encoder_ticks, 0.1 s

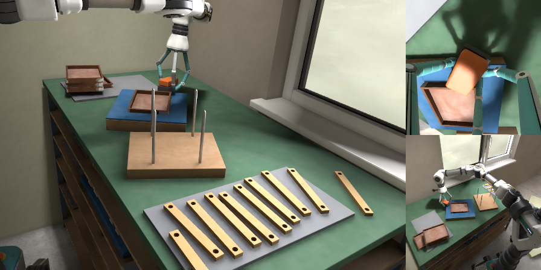R joints 110 79 -123 63 -75 86 -67, 447 -618 860, -13 13 -98, -66 -75 -1, 36, tips 0 -41 199, 5 16 194, -4 16 194. Torso joints 319. Base. Camera -809 -496 1290, 88 -18 -44, -16 -98 8
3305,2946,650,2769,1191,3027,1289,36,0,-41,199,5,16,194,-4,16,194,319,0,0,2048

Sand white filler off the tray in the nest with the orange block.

3309,2959,656,2764,1182,3037,1273,21,0,-6,190,-6,-5,185,1,-7,188,320,0,0,2048
